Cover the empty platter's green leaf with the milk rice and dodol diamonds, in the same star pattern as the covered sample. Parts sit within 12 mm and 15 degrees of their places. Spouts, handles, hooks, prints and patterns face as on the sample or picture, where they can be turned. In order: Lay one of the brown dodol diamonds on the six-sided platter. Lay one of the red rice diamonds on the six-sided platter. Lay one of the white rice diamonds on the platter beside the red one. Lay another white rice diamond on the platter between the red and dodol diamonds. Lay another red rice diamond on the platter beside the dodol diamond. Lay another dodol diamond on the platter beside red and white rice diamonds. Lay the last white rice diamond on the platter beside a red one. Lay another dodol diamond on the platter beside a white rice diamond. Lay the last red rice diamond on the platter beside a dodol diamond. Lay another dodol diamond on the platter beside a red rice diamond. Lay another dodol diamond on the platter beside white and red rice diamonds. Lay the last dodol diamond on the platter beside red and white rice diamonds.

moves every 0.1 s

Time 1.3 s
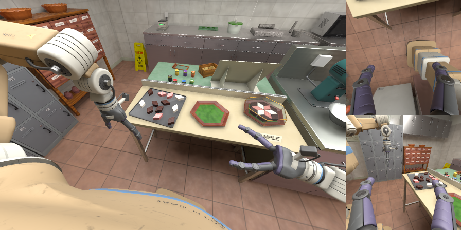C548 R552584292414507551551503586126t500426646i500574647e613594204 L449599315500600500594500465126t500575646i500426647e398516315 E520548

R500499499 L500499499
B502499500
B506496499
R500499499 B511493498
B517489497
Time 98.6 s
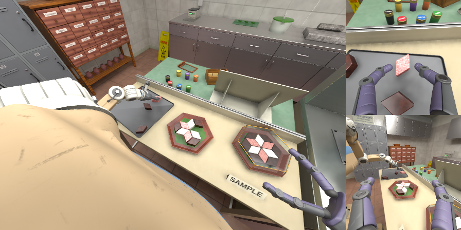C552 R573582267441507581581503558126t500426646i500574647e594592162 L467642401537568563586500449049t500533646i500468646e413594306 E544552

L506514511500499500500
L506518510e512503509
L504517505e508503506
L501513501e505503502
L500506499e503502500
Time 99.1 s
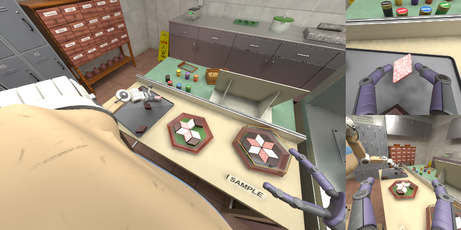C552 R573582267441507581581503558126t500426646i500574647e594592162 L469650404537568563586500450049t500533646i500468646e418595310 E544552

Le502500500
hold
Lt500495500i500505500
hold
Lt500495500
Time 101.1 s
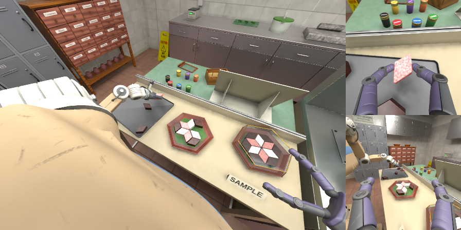C552 R573582267441507581581503559126t500426646i500574647e594592162 L474639399538568562586500448035t500526646i500474646e416595308 E544552

L532491469500504500500e503507490
L535496467500505500500e505507489
L536499466500505500500e509509487
L536499465500505500500e511511486
L537499463500505499500e512512486
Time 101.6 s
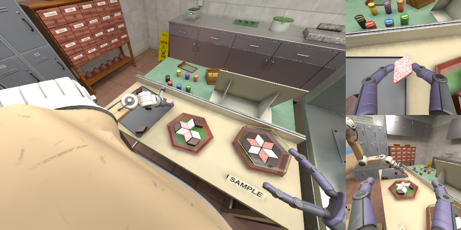C552 R573582267441507581581503559126t500426646i500574647e593592162 L494638381543569559581500441035t500526646i500474646e420599302 E544552

L537500464500505499500e513511486
L536500465500505500500e515509487
L537499465500505500500e516508488
L537499465500505500500e516508490
L536500465501505499500e516508492
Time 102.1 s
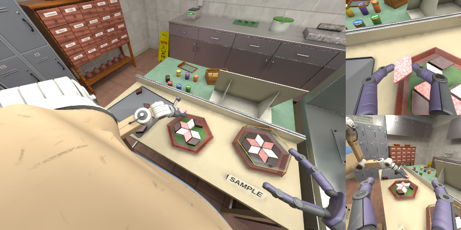C552 R573583267441507581581503559126t500426646i500574647e593592162 L514639362548569555575500434035t500526646i500474646e428605295 E544552

L536500464501505499500e517507495
L536500464500504500500e521506498
L535500465500504500500e525505500
L534500467500504500500e526504500
L530499471500504499500e526504499
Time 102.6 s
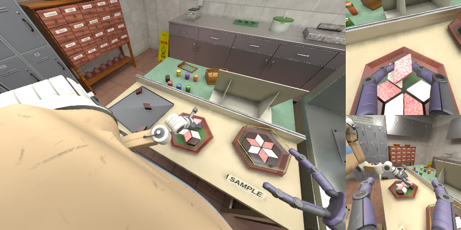C552 R573582267441507581581503558126t500426646i500574647e593592162 L534639343553568551569500428035t500526646i500474646e439608293 E544552

L525499476500503500500e523503498
L517499482500502500500e518502499
L512499487
L505499494500501500500
hold
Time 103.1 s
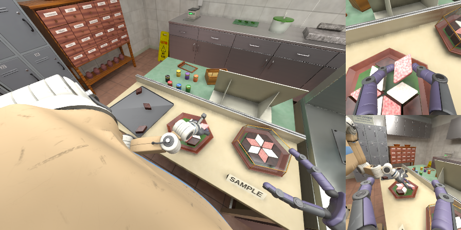C552 R573582267441507581581503558126t500426646i500574647e593592162 L541640336554568549567501426035t500526646i500474646e447609292 E544552

hold
hold
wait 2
L498499500
hold
L498498500
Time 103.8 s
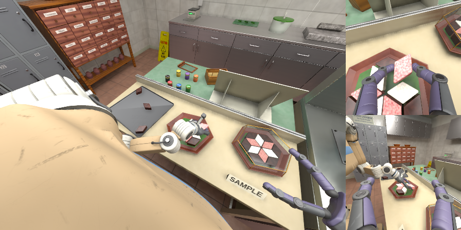C552 R573582267441507581581503559126t500426646i500574647e593592162 L541640336554568549567500426035t500526646i500474646e447609292 E544552

hold
hold
L499504500
L499511500
L499516499
L498518499
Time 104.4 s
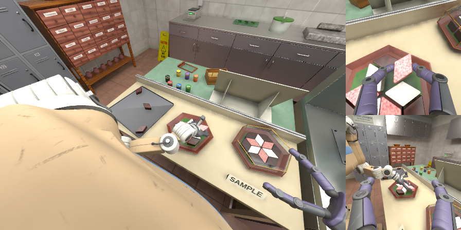C552 R573582267441507581581503558126t500426646i500574647e593592162 L541645336554569549567501426035t500526646i500474646e446609291 E544552

L498515499
L499509500t500496499i500506499
L499504500t500499500i500502500
Lt500501500i500499500
Lt500503500i500497500
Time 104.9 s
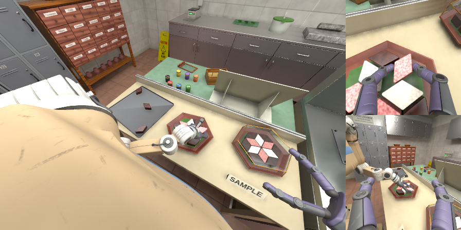C552 R573582267441507581581503558126t500426646i500574647e593592162 L541649336554568549567500426038t500527646i500472647e446609290 E544552

Lt500504500i500496500
hold
Lt500502500i500499500
hold
L499498499501500500500t500503500i500498500
L500495499505500504500
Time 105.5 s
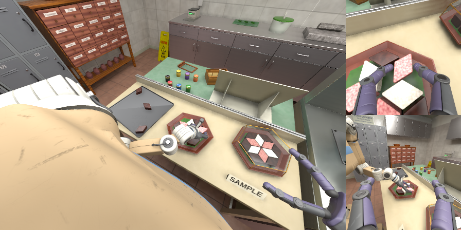C552 R573582267441507581581503559126t500426646i500574647e593592162 L541649336554568549567501426045t500531646i500469647e446609290 E544552

L501493499509500508500i500498500
L503493501511500510500e526498507
L504494503511499510500e528497507
L503496505507499506500
L500498506
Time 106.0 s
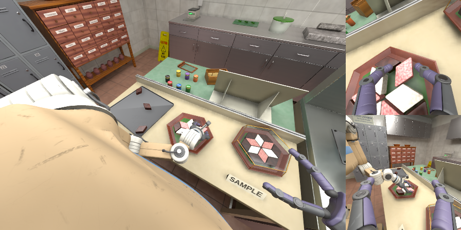C552 R573583267441507581581503558126t500426646i500574647e593592162 L543647338544566561565523428049t500533646i500468647e456608292 E544552

L494498506
L488499505
L487499504
L487499503
L488499503
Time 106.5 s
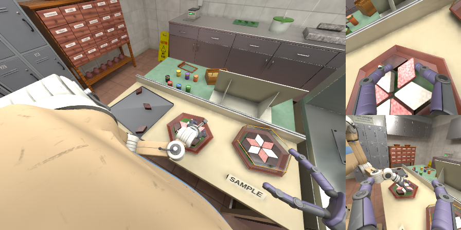C552 R573583267441507581581503559126t500426646i500574647e593592162 L538647340544566561565523428049t500534646i500468647e452608293 E544552

L489499503
hold
L497499500
hold
hold
L499492499498500499500
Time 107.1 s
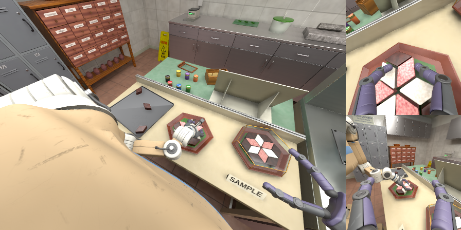C552 R573583267441507581581503559126t500426646i500574647e593592162 L536647341544566561565523428049t500534646i500468647e449608294 E544552

L498484500497500497500
L489481507496497496500
L478483515496494496500
L469488523497492496500e477496511
L464493528498491497500e472495511
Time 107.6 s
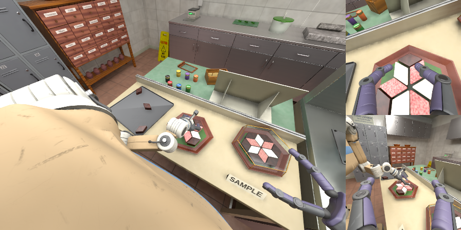C552 R573583267441507581581503559126t500426646i500574647e593592162 L527639347543567560572514432049t500534646i500468647e442607297 E544552

L460497531499490498500e470493508
L459499531500489498500e470492505
L459500532500489498500
L458500532500489498500
L458500531500490498500
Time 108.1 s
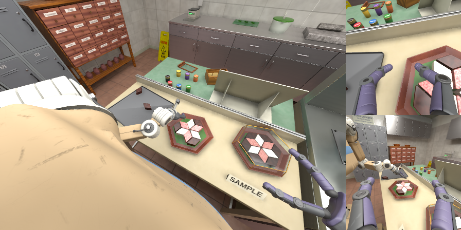C552 R573582267441507581581503559126t500426646i500574647e593592162 L506639364533567567584510447049t500534646i500468647e426603299 E544552

L459500531500490498500
L458500532500489498500
L459499532500490498500e486493501
L459499532500490499500e488494502
L459499532500489499500e493496502
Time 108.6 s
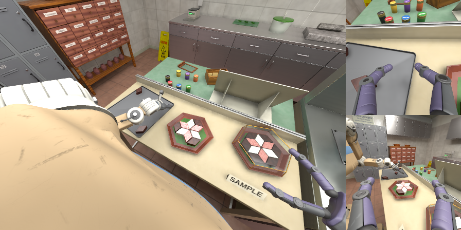C552 R573582267441507581581503559126t500426646i500574647e593592162 L483639382522566572593508465049t500534646i500468647e417599298 E544552

L459500531500489498500e496497502
L459500531500490498500e497497504
L459499531500490498500e499497507
L459499531500489498500e500497510
L460499531501489499500e501497512
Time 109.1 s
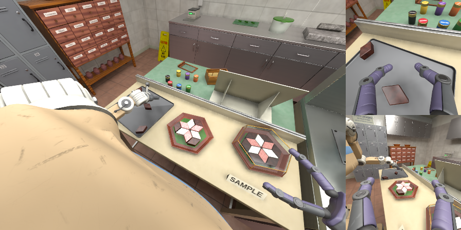C552 R573582267441507581581503558126t500426646i500574647e594592162 L461640400510566575599504484049t500534646i500468647e415597301 E544552

L459498532501489499500e503496514
L459498531501490499500e504495516
L460499530501490499500e504495518
L465499526501491499500e504495517
L471498522501492499500e504494516
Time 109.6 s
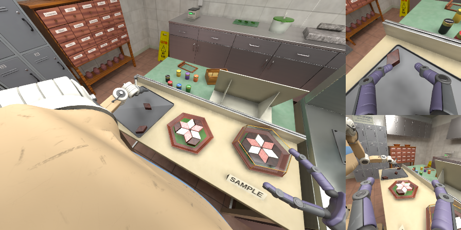C552 R573582267441507581581503558126t500426646i500574647e594592162 L439640417497565576600501503049t500534646i500468647e417595309 E544552

L479498516500494499500
L486498510500496499500
L493498504
hold
hold
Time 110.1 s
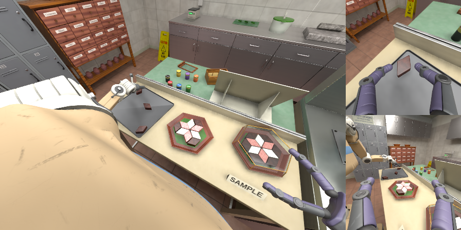C552 R573582267441507581581503558126t500426646i500574647e594592162 L432640423493564576600500509049t500534646i500468647e418593313 E544552

hold
hold
L500498498
L501497497
hold
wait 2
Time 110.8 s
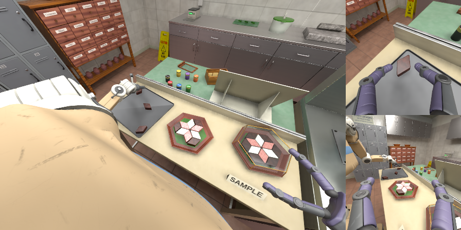C552 R573582267441507581581503559126t500426646i500574647e594592162 L433640422493564576600500509049t500534646i500468647e418593313 E544552

L500504505
L500510510
L499514513
L499517512
L499516506
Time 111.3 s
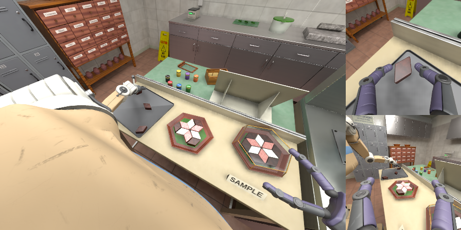C552 R573582267442507581581503558126t500426646i500574647e594592162 L432648428493564576600500509049t500534646i500468647e423592318 E544552

L500512500
L500506498
hold
hold
Lt500495500i500505500
hold
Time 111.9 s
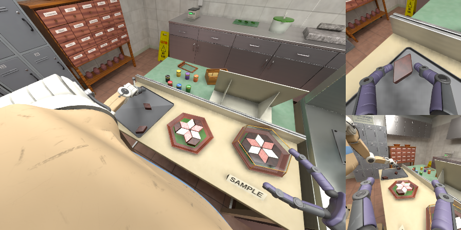C552 R573582267441507581581503559126t500426646i500574647e593592162 L432651428493564576600500509045t500531646i500470647e425593319 E544552

Lt500495500i500505500
Lt500495500i500505500
Lt500495500i500505500
Lt500498499i500503499
Lt500495498i500508497
hold
Lt500494499i500508498
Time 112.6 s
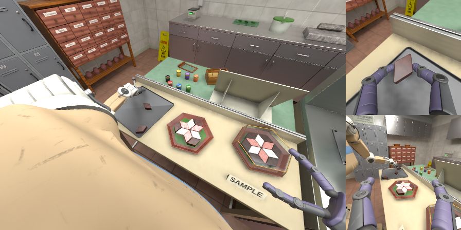C552 R573582267441507581581503558126t500426646i500574647e594592162 L432651428493565576600500509036t500527646i500474646e425593319 E544552

hold
hold
L500490499
L501482498
L504474495501502500500e488498495
L510471490500504500500e486498492
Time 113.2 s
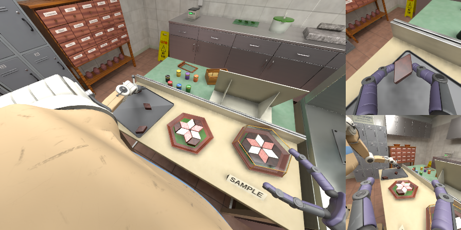C552 R573582267441507581581503559126t500426646i500574647e593592161 L433644427494564576600500508036t500526646i500474646e422592317 E544552

L521476482500507500500e489502487
L532485474500510500500e492506482
L537493469500511500500e493508481
L540497466500512500500e494508480
L542499465500514500500e497507481
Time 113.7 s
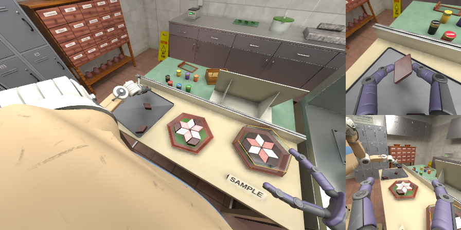C552 R573582267441507581581503559126t500426646i500574647e594592162 L450638414507565576600501490036t500526646i500474646e417595308 E544552

L543499465500514500500e498506483
L542500465500514499500e498505485
L542500465500514499500e499505487
L542500465500514500500e501504488
L542500465500514500500e503504490
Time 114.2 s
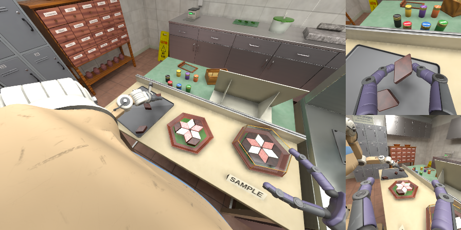C552 R573582267441507581581503559126t500426646i500574647e594592162 L473638395526565572594501465036t500526646i500474646e416598300 E544552

L542500465500514499500e504505492
L541500466500513499500e505505494
L541500466500513500500
L542499466500514500500
L541499466500514499500
